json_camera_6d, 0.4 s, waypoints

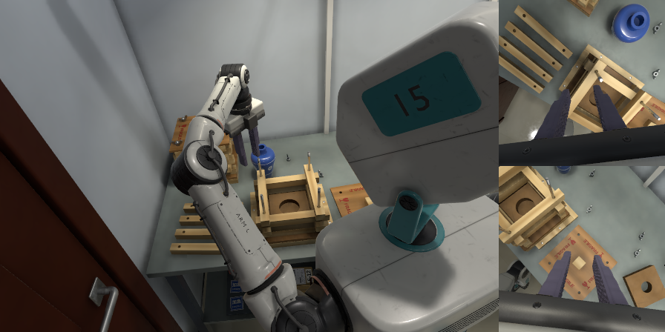R 370 -60 867, -12 52 84, 74 -52 43, 40. L 1 -28 926, 15 74 65, 71 -54 45, 42. Base. Camera 846, -14 -74 -66
{"right": {"position": [0.370, -0.060, 0.867], "rotation": [-0.665, -0.676, 0.319, 0.737, -0.522, 0.430], "gripper": 0.040}, "left": {"position": [0.001, -0.028, 0.926], "rotation": [-0.688, -0.395, 0.609, 0.710, -0.541, 0.451], "gripper": 0.042}, "base": [0.000, 0.000, 0.000]}

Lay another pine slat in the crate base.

{"right": {"position": [0.370, -0.060, 0.868], "rotation": [-0.665, -0.675, 0.319, 0.737, -0.522, 0.430], "gripper": 0.040}, "left": {"position": [-0.091, 0.050, 1.022], "rotation": [-0.925, -0.137, 0.353, 0.352, -0.654, 0.669], "gripper": 0.042}, "base": [0.000, 0.000, 0.000]}
